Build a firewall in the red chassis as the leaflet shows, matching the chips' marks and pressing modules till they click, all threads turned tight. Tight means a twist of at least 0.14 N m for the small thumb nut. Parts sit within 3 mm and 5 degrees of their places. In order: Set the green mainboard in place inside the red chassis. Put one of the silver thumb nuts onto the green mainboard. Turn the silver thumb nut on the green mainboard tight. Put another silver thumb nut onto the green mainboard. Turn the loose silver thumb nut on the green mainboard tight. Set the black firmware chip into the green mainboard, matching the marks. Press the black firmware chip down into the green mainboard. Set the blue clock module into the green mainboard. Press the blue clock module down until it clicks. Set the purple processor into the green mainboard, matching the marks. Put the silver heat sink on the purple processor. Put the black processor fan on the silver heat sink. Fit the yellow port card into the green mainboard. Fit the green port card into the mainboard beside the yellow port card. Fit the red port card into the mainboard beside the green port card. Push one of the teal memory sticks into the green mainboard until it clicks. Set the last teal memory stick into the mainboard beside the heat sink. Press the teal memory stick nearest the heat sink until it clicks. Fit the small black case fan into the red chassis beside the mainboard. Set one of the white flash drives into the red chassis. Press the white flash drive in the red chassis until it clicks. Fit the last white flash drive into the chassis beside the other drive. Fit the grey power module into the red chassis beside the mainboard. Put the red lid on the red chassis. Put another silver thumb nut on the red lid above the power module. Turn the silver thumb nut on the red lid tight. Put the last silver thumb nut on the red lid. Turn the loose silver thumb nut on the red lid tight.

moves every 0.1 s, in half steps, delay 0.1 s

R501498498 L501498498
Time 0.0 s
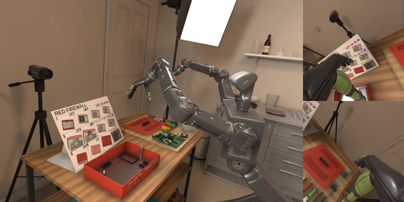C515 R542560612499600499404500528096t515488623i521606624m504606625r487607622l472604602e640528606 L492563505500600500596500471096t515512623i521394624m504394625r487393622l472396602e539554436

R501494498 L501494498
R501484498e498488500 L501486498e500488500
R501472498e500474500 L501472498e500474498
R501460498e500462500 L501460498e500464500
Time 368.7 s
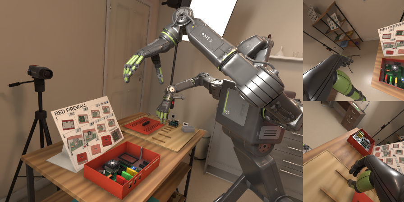C515 R536608548499600497460497408014t515532625i524561625m506562625r490540566l479539559e609536597 L497522404500600500597500523096t515512623i521394624m504394625r487393622l472396602e573513369

R547498608503514500500
R547498608503512500500
R547498608500510500500
R547498608500508500500
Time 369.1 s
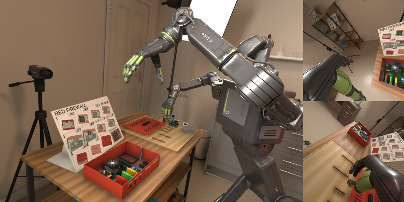C515 R545608572498600497452497413014t515532625i524561625m506562625r490540566l479539559e625534595 L498522404500600500597500523096t515512623i521394624m504394625r487393622l472396602e573513369

R547502608501508499500
R544516603
R541530595501502499500
R531544575
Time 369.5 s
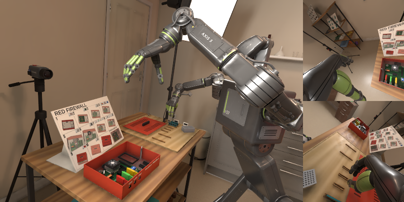C515 R555612595499600497448497415014t515532625i524561625m506562625r490540566l479539559e629536594 L498522405500600500597500523096t515512623i521394624m504394625r487393622l472396602e573513369

R525554556
R515552530
R508542512
R503524503
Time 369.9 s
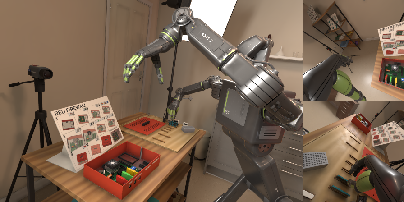C515 R558623603499600497448497414014t515532625i524561625m506562625r490540566l479539559e626541595 L497522405500600500597500523096t515512623i521394624m504394625r487393622l472396602e573513369

hold
hold
R501496499501500501500
hold
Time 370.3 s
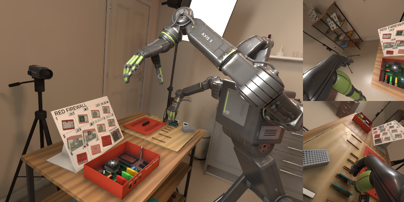C515 R558624603499600498448498414014t515532625i524561625m506562625r490540566l479539559e626541595 L497522404500600500597500523096t515512623i521394624m504394625r487393622l472396602e573513369

R501500499
R503512497
R501526496
R500530497
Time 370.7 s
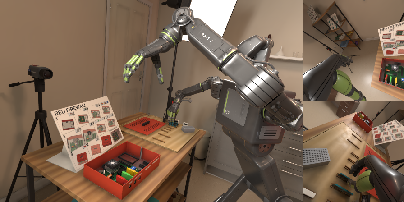C515 R558628603499600498448498414014t515532625i524561625m506562625r490540566l479539559e625542596 L498522404500600500597500523096t515512623i521394624m504394625r487393622l472396602e573513369

R500528500
R501514499
hold
R503498497
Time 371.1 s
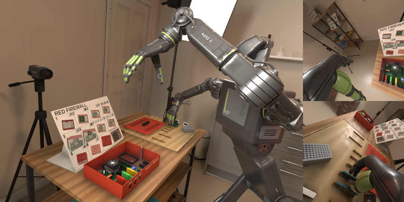C515 R558632603499600498448498414014t515532625i524561625m506562625r490540566l479539559e623544596 L497522405500600500597500523096t515512623i521394624m504394625r487393622l472396602e573513369

hold
Rt500506500i500496500m500495500
hold
Rt500506500i500495500m500495500
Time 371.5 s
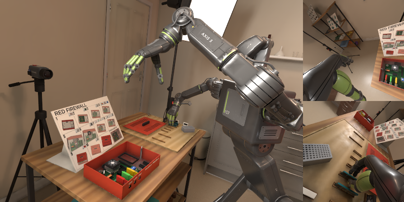C515 R558632603499600498448498414008t515536625i524558625m506558625r490540566l479539559e623544596 L497522404500600500597500523096t515512623i521394624m504394625r487393622l472396602e573513369

Rt500506500i500495500m500495500
Rt500505500i500495500m500495500
Rt500501500i500495500m500495500
Rt500506498i499498499m500498499r500500499
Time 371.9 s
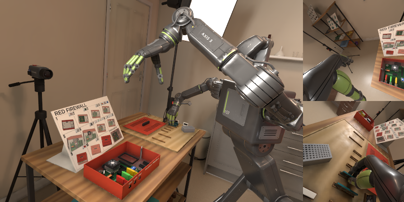C515 R558632603498600498448498414001t515538626i524554626m506554626r490540566l479539559e623544596 L497522404500600500597500523096t515512623i521394624m504394625r487393622l472396602e573513369

Rt501513495i499497498m500497497r500500497l500500498
Rt502520492i498495497m499495496l501500497
Rt502518493i498493497m499493496r500500497
R501496499i498492497m499492496r500500497l501501497
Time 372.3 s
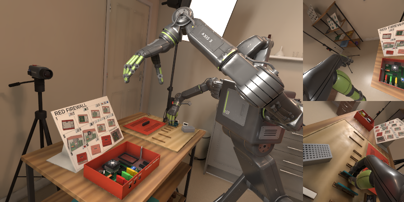C515 R558632603499600498448498414000t515541624i523555625m506555625r490540563l479539557e623544596 L497522405500600500597500523096t515512623i521394624m504394625r487393622l472396602e573513369

R501494499t501515494r500500497
R501490499r500500497l500500498
R501486499r500500497l500500498
R503482497
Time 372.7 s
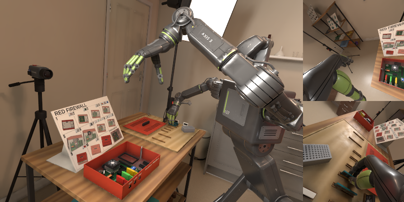C515 R558630603499600498448498414000t515541624i523555625m506555625r490540560l479540554e623544596 L497522405500600500597500523096t515512623i521394624m504394625r487393622l472396602e573513369

R504472498r500501497l500501498
R503462500
R501458499
R501462499r499501499l500501499
